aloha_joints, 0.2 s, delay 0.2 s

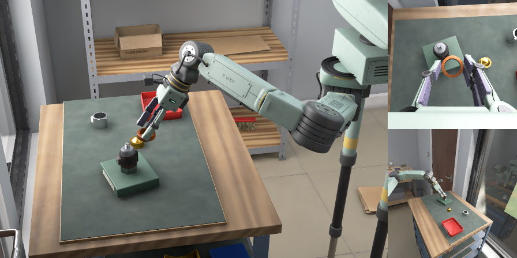R joints -62 106 72 114 94 79 -52, 774 0 151, 54 -4 -84, -8 -100 0, 49. Torso joints 618. Camera 908 1345 985, -16 -83 -53, -98 19 0
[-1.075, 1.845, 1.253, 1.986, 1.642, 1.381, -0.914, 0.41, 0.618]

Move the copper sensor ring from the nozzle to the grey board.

[-1.115, 1.773, 1.341, 2.244, 1.765, 1.339, -1.091, 0.33, 0.617]
